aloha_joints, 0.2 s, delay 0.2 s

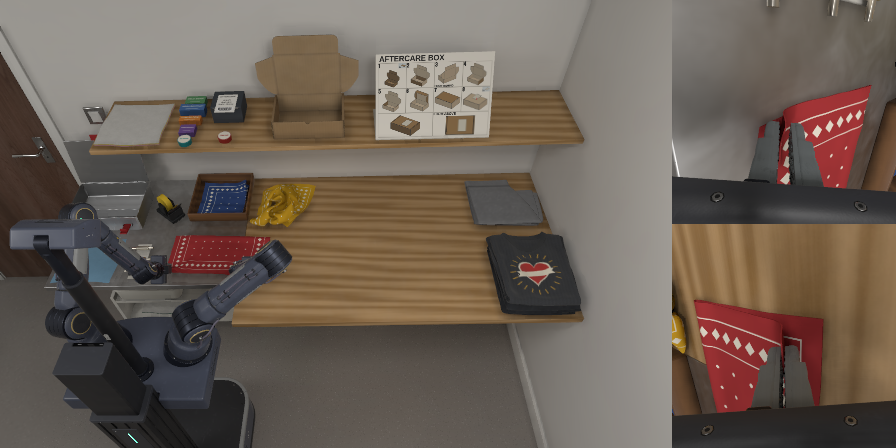R joints 57 43 34 131 -161 38 22, 445 -318 824, 66 -5 -75, -75 -1 -66, 2. L joints -18 56 8 125 -134 50 56, 454 44 824, 66 -2 -75, 75 -2 66, 8. Torso joints 517. Base. Camera -740 -713 2449, 66 3 -75, 1 -100 -3
[-0.311, 0.986, 0.144, 2.188, -2.338, 0.878, 0.973, 0.07, 0.998, 0.752, 0.601, 2.289, -2.808, 0.661, 0.387, 0.02, 0.517, 0.000, 0.000, 0.000]

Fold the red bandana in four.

[-0.310, 0.988, 0.144, 2.188, -2.341, 0.881, 0.976, 0.15, 1.000, 0.753, 0.602, 2.290, -2.811, 0.662, 0.387, 0.15, 0.517, 0.000, 0.000, 0.000]
